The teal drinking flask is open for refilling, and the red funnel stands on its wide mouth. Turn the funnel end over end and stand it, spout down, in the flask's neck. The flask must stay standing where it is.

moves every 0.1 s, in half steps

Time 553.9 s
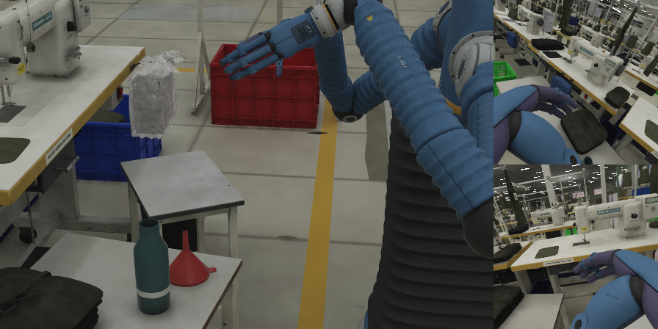C525 R507652737453557433414488550116t515473639i523611642m506611642r489611637e586715839 L502606612435551556560488579116t515527639i523389642m506389642r489389637e603650518

R501496502 L503496503
L495508507t500497501i500504500m500504500r500504500
L482526512t500494502i500507500m500507500r500507500
R504498502 L468550518498502501500t500491502i500510500m500510500r500510500
L462570523498502504500t500490501i500510500m500511500r500510500
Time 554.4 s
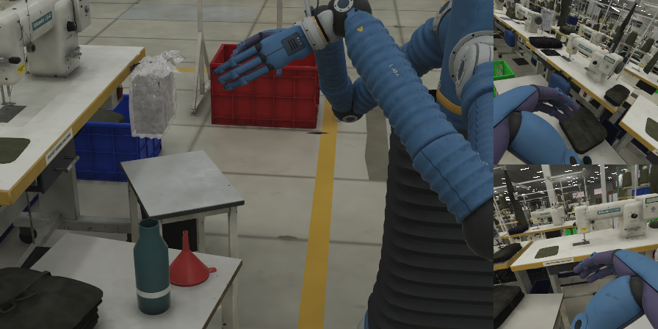C525 R508652737453557433414488550116t515473639i523611642m506611642r489611637e586715839 L497615615436551557561489579105t515519641i523398642m506398642r490397637e603651518

L462584526498502504500t500491503i500511500m500511500r500511500
L465588526500502503500t500491501i500511500m500511500r500511500e504540507
L470590527500502503500t500489500i500511500m500510500r500511500e505544509
L475594526500502503500t500488500i500510500m500510500r500510500e506554513
L479594525500502503500t500496499i500510500m500510500r500510500e507560515
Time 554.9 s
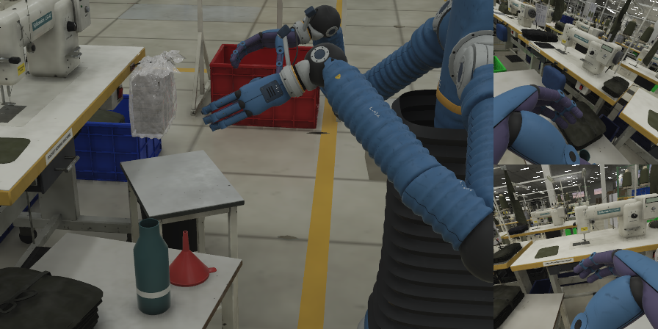C525 R508652737453557433414488550116t515473639i523611642m506611642r489611637e586715839 L487640621436550558563491578075t515505645i523416642m506415642r490415637e603662521

L482596522500502503500i500510500m500510500r500510500e511564517
R501498502 L486596521498502501500t500495498i500505500m500505500r500505500e511566520
L489596522497502503500t500493501i500504500m500504500r500504500e515568521
L492596522498502504500e519568523
L495596522500502503500t500495501e523570525
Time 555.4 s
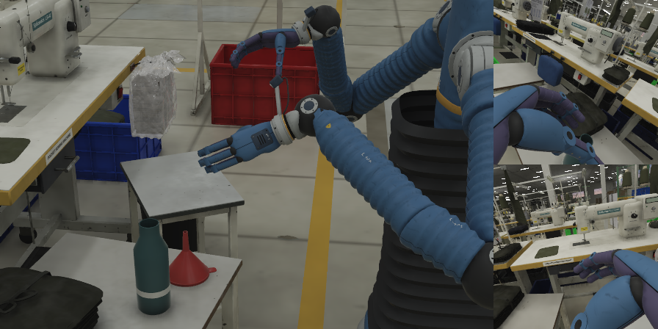C525 R507652737453557433414488550116t515473639i523611642m506611642r489611637e586715839 L484667627436549558564494576058t515498643i523424642m506424642r490423637e607680526

L495596522500502503500t500498500i500501500e524570529
L495596522498502501500t500494501i500504499m500502499e524568529
L496598524498502501500t500499500i500499500m501500500e527568533
L497598525500502503500t500499500i500499500m500499500e529568536
L496596524500502503500e528566537
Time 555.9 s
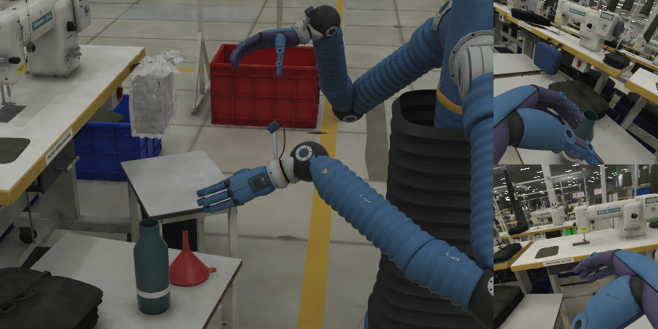C525 R507652737453557433414488550116t515473639i523611642m506611642r489611637e586715839 L482694633436548560566496575054t515494644i523425642m506424642r490424637e614697534

L497598525497502503500e527566540
L496596527498502504500e525566544
L493594529500504503500e522564546
L490594532500504503500e518564550
L483590537498502504500e509562555
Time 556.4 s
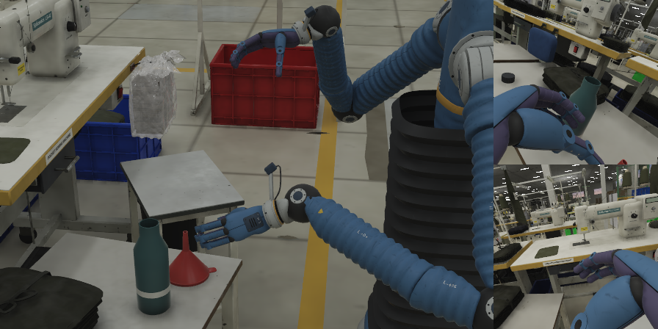C525 R507652737453557433414488550116t515473639i523611642m506611642r489611637e586715839 L479721641437548561569499573054t515494644i523425642m506424642r490424637e621714545

L480580539498502504500
L476564537
L477548532
L477528526e481526531
L485512517e483512517
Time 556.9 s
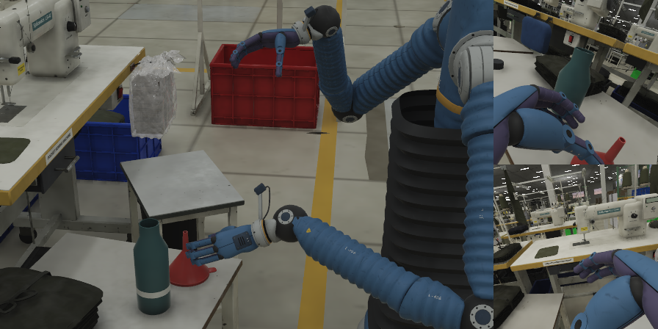C525 R507652738453557433414488550116t515473639i523611642m506611642r489611637e586715839 L473735650436547561569500572054t515494644i523425642m506424642r490424637e619727558

L495502507e492504506
Le497502503
hold
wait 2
L503494500
L504492502
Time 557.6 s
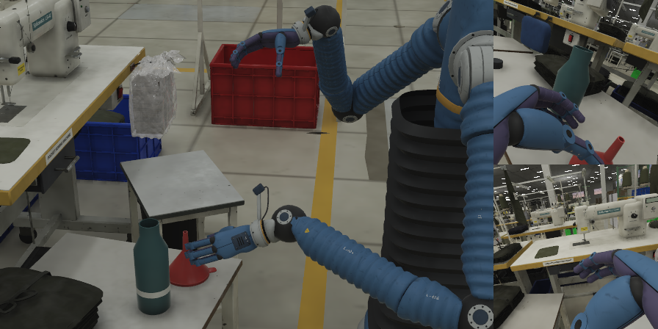C525 R507652737453557433414488550116t515473639i523611642m506611642r489611637e586715839 L473736650436547561569500572054t515494644i523425642m506424642r490424637e618727559

hold
hold
hold
L488500517t500496500i500503500m500503500r500504500
L475506533t500495500i500505500m500505500r500505500
L467512542t499495500r500505500
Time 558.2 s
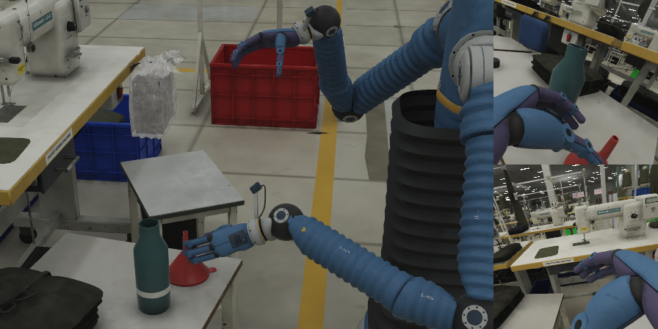C525 R508652737453557433414488550116t515473639i523611642m506611642r489611637e586715839 L470736654436547561569500572048t515489644i523427642m506426642r490427637e615730562

L464514542t499495500i500505500m500505500r500505500
L469516538t499495500i500505500m500505500r500505500
L474514529t500495500m500505500r500505500e472516528
L482510520t500495500i500505500m500505500r500505500e478508518
L490506513t500495500i500504500m500505500r500505500e486506514
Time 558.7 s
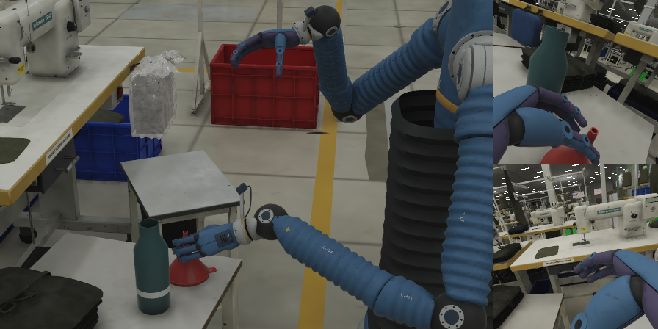C525 R507652738453557433414488550116t515473639i523611642m506611642r489611637e586715839 L462741662436547561569500572032t515481644i523434642m506434642r490435637e608735572

L496498508t500495500i500505500m500505500r500505500e495504509
L500496503t500495500i500505500m500505500r500505500e497502505
Lt500495500i500505500m500505500r500505500e498500501
Lt500495500i500505500m500505500r500505500
Lt500495500i500505500m500505500r500505500
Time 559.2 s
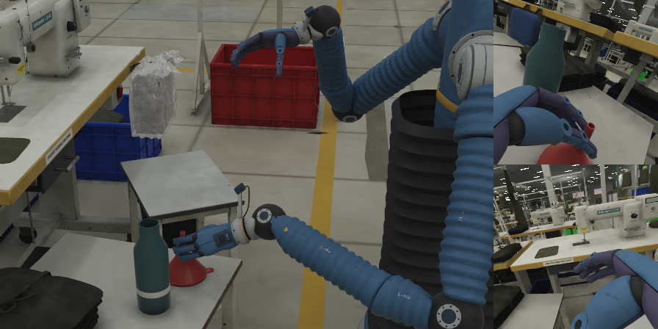C525 R507652738453557433414488550116t515473639i523611642m506611642r489611637e586715839 L462741663436547561569500572017t515474644i523442642m506442642r490443637e607735573

Lt500501500i500505500m500499500r500505500
R502496499t500502501i500498500m500498500r500498500 L501494502t500496500i499502499m500501499
R496500493500502503500t500505502i500495500m500495500r500495500 L502482499t501488500i499504498m500503498
R489504483501502504500t500507502i500492500m500492500r500492500 L502466499t502480499i499507496m500505498
R484506471502504506500t500509502i500490500m500490500r500490500 L502458499507502499500i499509496
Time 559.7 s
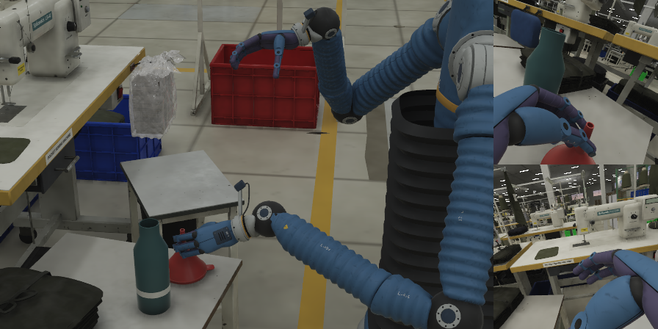C525 R506652736451557433415486551113t515478641i523605642m506606642r489606637e585716837 L462738663436547561569500572013t515471644i523443642m506442642r490448637e607735572

R482508463504506507500t500510501i500490500m500489500r500489500 L502458496516502495500t501483499i498511496m500507498r500501500
R483510457505506509500t500508503i500490500m500489500r500489500 L501464492525500493500i498512496
R485510456505506509500t500510500i500490500m500489500r500490500e480512462 L502468493531500490500e497492487
R490510456504506507500t500508499i500489500m500490500r500490500e480512462 L504472492535500489500t502484499e500490484
R493510454504506507500t500504498i500489500m500490500r500490500e482514458 L501474492537500488500
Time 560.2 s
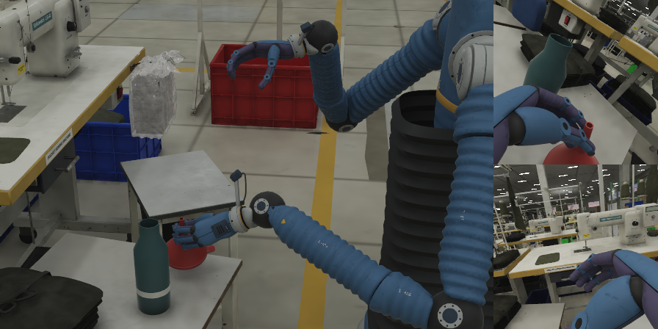C525 R501656725444555439419478555080t515494643i523588642m506588642r490589637e579719826 L462729662440536571569478569012t514470644i524444642m506442643r490449637e606732569

R496508454504506507500t500503499i500489500m500489500r500489500e485514456 L501476492537500488500
R497508456504506507500t500508499i500489500m500489500r500489500e486514457 L502474490535500489500
R501508453502506509500t500510500i500494500m500490500r500490500e489514458 L505474491535500489500
R502510455502506509500t500508501i500495500m500495500r500495500e489514458 L505478491534500488500
R503510453504506507500t500508501i500496500m500497500r500497500e489512458 L502476490535500489500t504484499
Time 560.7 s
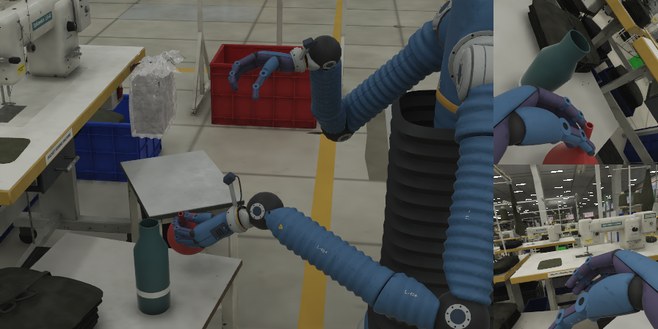C525 R499659712437553444424471558058t515501643i523575642m506573642r490573637e574723815 L462723659442517580564449557012t514470644i524444643m506442643r490449637e608731566

R503510453504506507500t500510501e490512456 L502480490535500489500
R506508454504506507500t500503501i500497500m500498500e490510456 L503478487535500489500
R509510454504506507500t500513502i499492498m500495499e492512458 L506480488535500489500
R509510454504506507500t500502500i500501500m501500500e492510458 L506478488535500489500
R508508452504504507500t500505501i500499500m500499500e493510457 L506480488535500489500
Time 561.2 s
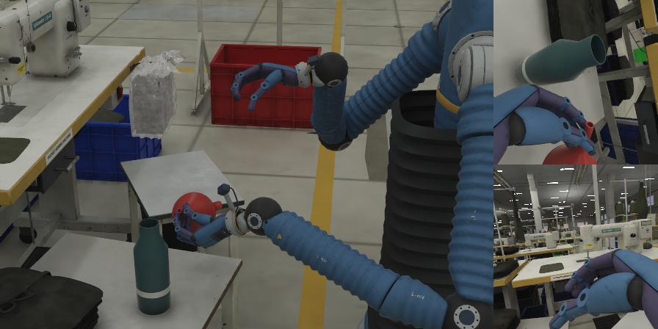C525 R500662699430550450430464561039t515514645i522567641m506569642r490572637e571726803 L463717656443495582557426536012t515470645i524443643m506443643r490449637e611729563

R508508452504504507500t500497499i501505501m500503501e494508458 L504480486535500489500
R509510454504506507500e494508458 L504482486535502489500
R509510454504506507500i500502500e494508458 L506480488535502489500
R509510454502506506500e494508458 L507482487535500489500
R509510454502506506500e494508458 L506482485535500489500
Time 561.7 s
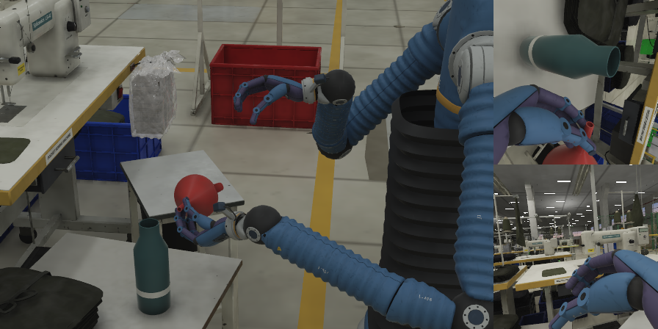C525 R501665686424547455436457563045t515511644i523571642m506572643r490572637e569727791 L464712652441475577549413509012t515470645i524443643m506443643r490449637e614727560

R509510454504504507500e494506461 L506482485535500489500
R507512455504504507500e495504463 L506484485534500488500
R507512455504506507500e497504461 L507484484535500489500
R506512454505506509500e496502460 L507482484535500489500
R506514454505506509500e496502460 L507484484535500489500e514502499
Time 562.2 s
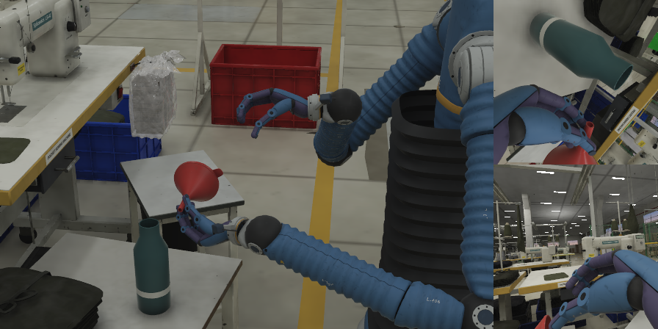C525 R502669674419543461442450565045t515511644i523571642m506572643r490572637e568728781 L465707646437458566539410479012t515470645i524443643m506443643r490449637e617725557

R505514455502506509500e496502460 L507484484535500489500
R500514456502506509500e497500461 L509484482535500489500
R497516456505506509500e497498461 L508482481535500489500
R496518457505508509500e495498463 L508484481535500489500
R492520458505508509500e494498464 L508486481535500489500
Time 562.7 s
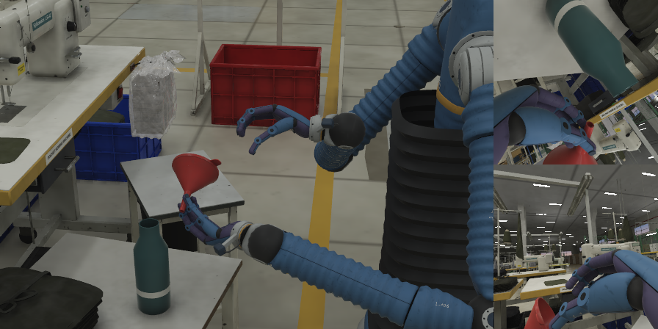C525 R501674662413538468451443566045t515511644i523571642m506572643r490572637e567728770 L466703640432446549529418450012t515470645i524443643m506443643r490449637e622728559

R487518462505506509500e495496468 L509486480535500489500
R483516470502504506500e495496475 L509486482531500490500
R482514478e496496483 L507486487525500493500
R486512486e489492493 L505490491519500495500
R490506490e482484500 L504492492514500499500
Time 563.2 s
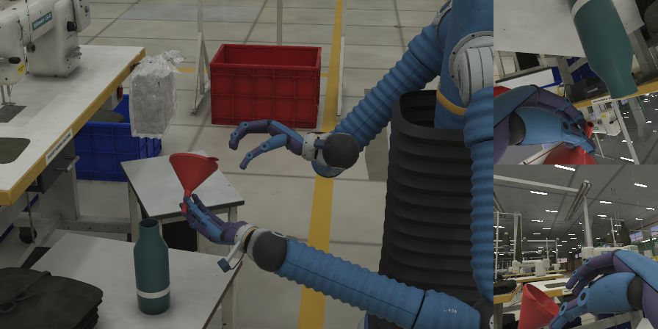C525 R496679654410534472456440567045t515511644i523571642m506572643r490572637e565727765 L467701635427441534522432431012t515470645i524443643m506443643r490449637e627734567

R495500497 L503494495507500499500
hold
hold
hold
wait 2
R503492503 L501496504
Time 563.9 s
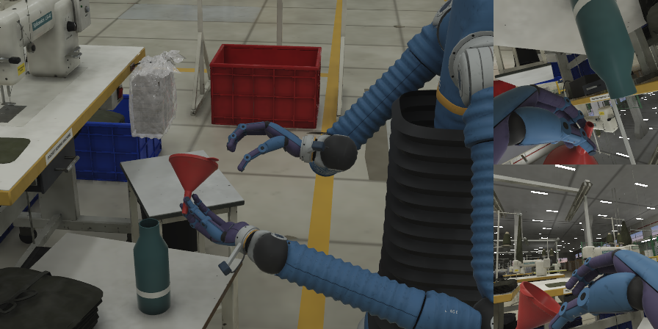C525 R496679654410535472456440567045t515511644i523571642m506572643r490572637e563726765 L467700634427440532522434428012t515470645i524443643m506443643r490449637e628736569

hold
hold
hold
R486500496504496499500t500503500i500497500m500496499r500497500
R469504487509492498500t500505500i500496500m500494499r500495500
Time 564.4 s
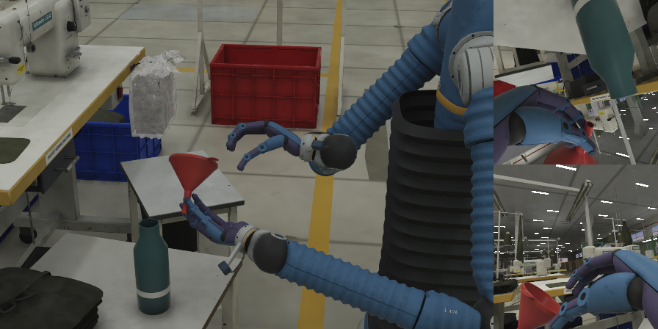C525 R494679653411535471455439565044t515512644i523571642m506571642r490572637e563725766 L467700634427440532522434428012t515470645i524443643m506443643r490449637e628736569

R459510482512490498500t500505500i500496500r500495500e478480508
R458514480512490498500t500505500i500496500m500495500r500495500e477478506
R465516482509494498500t500505500i500496500m500496500r500495500e486486499
R473514486t500505500i500496500m500496500r500495500e492492491
R483510488t500505500i500496500m500496500r500495500e488488494
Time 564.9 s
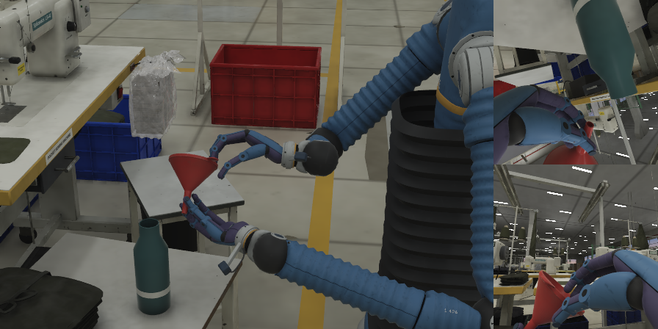C525 R484684648413539469450435557027t515521644i523564642m506562642r490563637e558721766 L467701634427440532522434428012t515470645i524443643m506443643r490449637e628736569

R488506492t499505500i500496500m500496500r500495500e483484498
Rt499505499i500496500m500496500r500495500e489488499
Rt500505499i500496500m500496500r500495500
Rt500505499i500496500m500496500r500495500
Rt500505499i500495500m500496500r500495500
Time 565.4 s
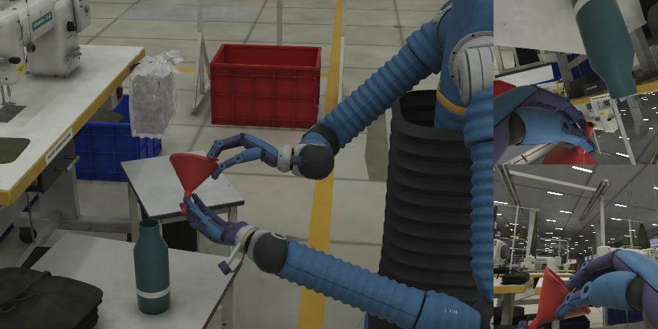C525 R482685647413539469450435557012t515530644i523557642m506556642r490556638e556719766 L467700634427440533522434428012t515470645i524443643m506443643r490449637e628736569

Rt500499500i500495500m500496500r500500499
R501496502t500498500i500495500m500496500r500501499
Ri500495500m500496500
Ri500495500m500496500 Lt501484498m500507496
Ri500495500m500496500 Lt501488499i498509496m500505497
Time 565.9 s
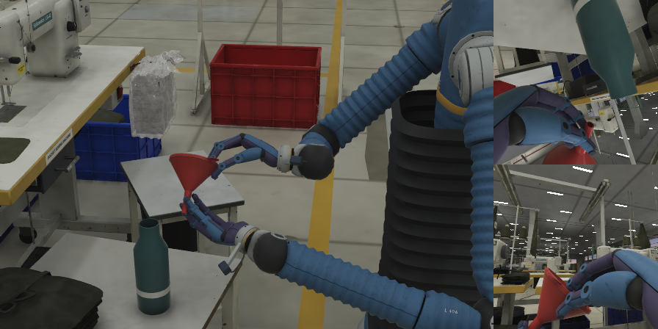C525 R482685647413539469450435557005t515530644i523550642m506550642r490556637e556719766 L467701634427440533522434428012t515471644i524443643m506443642r490449637e628735569

Ri500499500m500495500 L501494502t500496500i499503499m500502499
R501494502t500506500i499498499m500500499 L501492502t500500501i500499500m500500501
R501492502t501517499i498494496m500498498r500499500 L503490503m500499500r500499500
R501492502t502526497i497489494m500496497r500498499 Lt501500500i500499500m500499500r500498500
R503492500t502525497i497487494m499493497r500497499 L501492502t501500500i500499500m500499500r500498500
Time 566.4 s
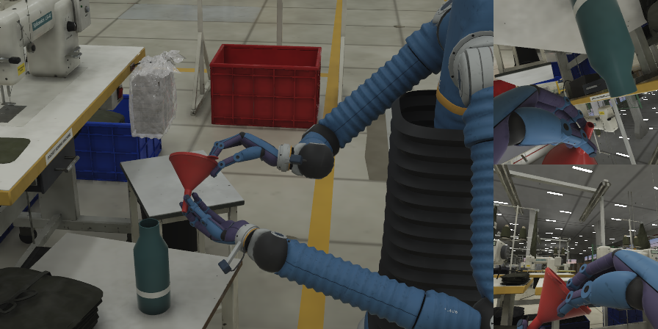C525 R482685647413539469450435557000t515534644i522549642m506549642r490556637e556718766 L467700634427440532522434428016t515473645i524442643m507441642r490448637e628735568

R503490503t501515498i498490495m499495497 L503494500t501503500i500497500m500497500r500496500
R503482510t501513498 L513502494t500508500i500494500m500493500r500492500
R501472517501498502500 L527514489t500512500i500492500m499491500r500489500
R494466515508494501500t502515499i499490496r500499500e480478519 L541524477t499512499i500491499m499490499r500489500
R486464509517490499500e468464524 L548530464t500511499i500490499m500491499r500488500
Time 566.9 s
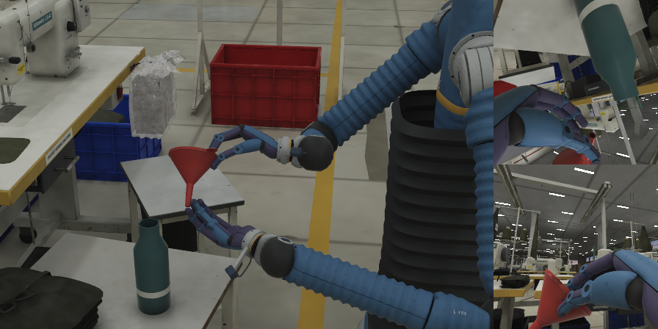C525 R482680649414540468449433554000t515534644i522549642m505549641r490555637e554716769 L472703631427440533522434428037t515484645i524433643m506431642r490436637e635736569

R477462501524486501500e461454524 L549530450t500511499i499490500m500490500r500487500
R471458493528482500500e458446524 L546524436t500511499i499489500m500490500r500486500
R464460488531482500500t501516498r500498499e457440520 L540516426t500511498i500490500m500490500r500488500
R460464483530482502500t501519498i498489495m500495498r500497499e456436515 L531508421t500507499m500494500
R458472477528482500500t501522497i497488494m500494497e458438511 L520502427
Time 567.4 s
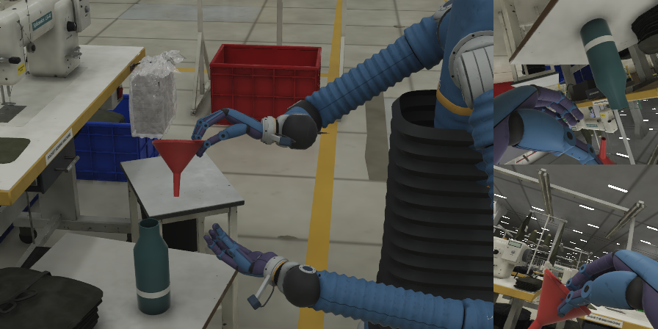C525 R473671646419548468443422527000t515534644i523549642m506549641r490555637e543701775 L483710613427441533522434428068t515500643i523417642m506416642r490416637e650737572

R457478476530482499500t502523497i497487494e459438507 L512496439i500499500
R459482472531480500500r500497499e464436503 L506494454
R460488470531480500500e467436501 L505492468
R465494469528482500500e469438497 L505492483
R470502470528482500500
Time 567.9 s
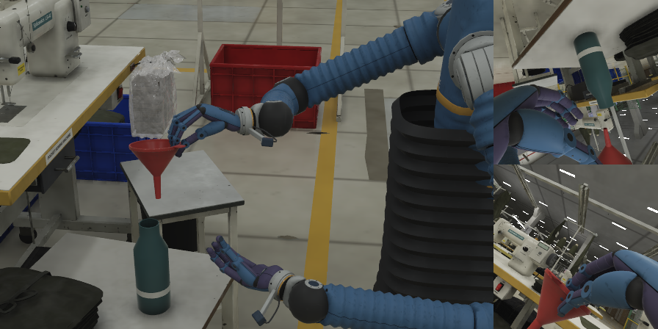C525 R462669638424558470441420495000t515534644i523549642m506549642r489554637e533684776 L485709601427440533522434428070t515501643i523416642m506416642r490416637e652735571

R476508473526484500500
R482510478523486499500
R491518486514490499500
R496518495
R500514500
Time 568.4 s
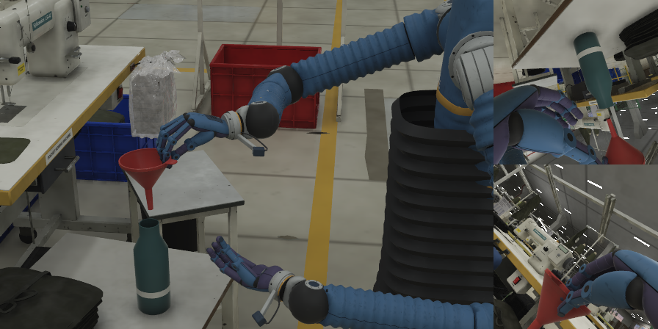C525 R457674633428563473442423476000t515534644i523549642m506549642r489554637e530677775 L485709601427440532522434428070t515501643i523416642m506416642r490416637e652736571

Re499496496
R503496500
hold
hold
hold
